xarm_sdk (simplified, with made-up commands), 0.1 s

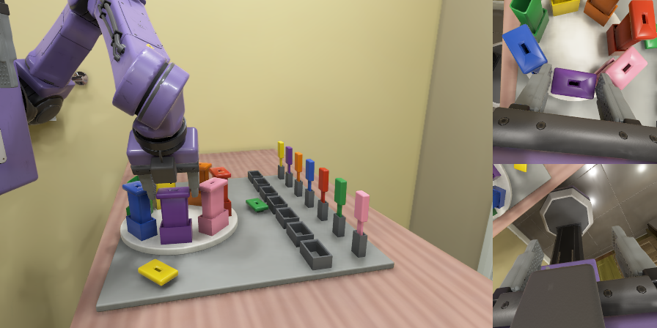R 335 -130 1177, 0 0 -100, 0 -100 0, 94. L 450 90 993, -15 57 -81, 96 26 0, 60. Base. Camera 646 -385 1174, -14 95 -27, 99 14 -1
right.set_servo_cartesian([334.6, -130.1, 1177.0, -180.0, 0.0, 0.0])
right.set_gripper_position(850)
left.set_servo_cartesian([450.4, 89.9, 992.8, 179.8, -36.1, 105.5])
left.set_gripper_position(543)
base.move(0.0, 0.0, 0.0)

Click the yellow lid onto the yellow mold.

right.set_servo_cartesian([334.5, -130.0, 1176.9, -180.0, 0.0, 0.0])
left.set_servo_cartesian([450.7, 78.2, 1013.1, 179.5, -34.1, 110.1])
base.move(0.2, 0.0, 0.0)
